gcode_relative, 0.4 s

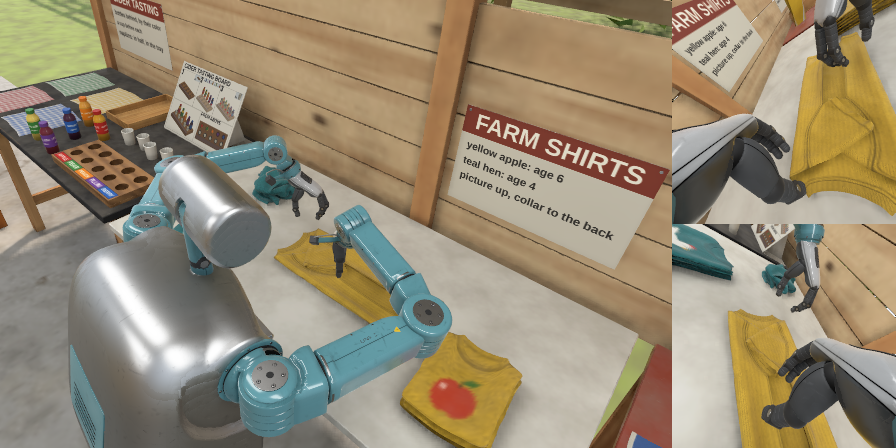R 518 57 99, -9 -4 -100, 65 76 -9, 48, tips 15 16 124, 21 78 125, 4 79 125. L 595 291 99, -5 1 -100, -74 67 5, 46, tips 15 -16 125, 21 -78 125, 4 -78 125. Base. Camera -93 -602 906, 54 60 -60, 76 -64 4

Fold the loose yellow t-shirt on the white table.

T1 G91 G1 X-13.3 Y60.7 Z-3.6 A1.4 B-2.8 C12.8 S44.8
T1 M100 (thumb) 0.1 -2.7 0.0
T1 M100 (index) 0.0 0.1 0.0
T2 G91 G1 X13.9 Y5.8 Z-8.0 A-0.6 B-2.4 C-11.4 S43.7
T2 M100 (thumb) 0.1 3.3 0.4
T2 M100 (index) 0.0 0.1 0.0
T2 M100 (middle) 0.0 0.9 0.8
